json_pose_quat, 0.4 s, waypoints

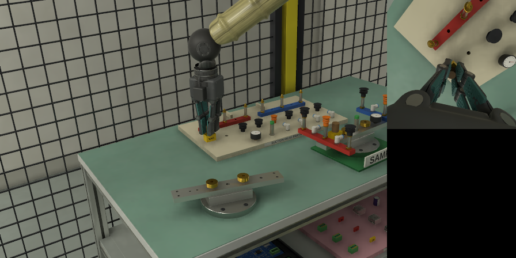R 931 -39 57, 0 0 -100, -100 -4 0, 13. Base. Camera 299 936 570, 53 -75 -41, -83 -55 -7
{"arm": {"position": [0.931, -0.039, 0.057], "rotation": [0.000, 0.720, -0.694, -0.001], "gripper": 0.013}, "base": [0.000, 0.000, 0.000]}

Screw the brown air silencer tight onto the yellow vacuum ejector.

{"arm": {"position": [0.932, -0.039, 0.058], "rotation": [-0.001, 0.550, -0.835, 0.001], "gripper": 0.027}}
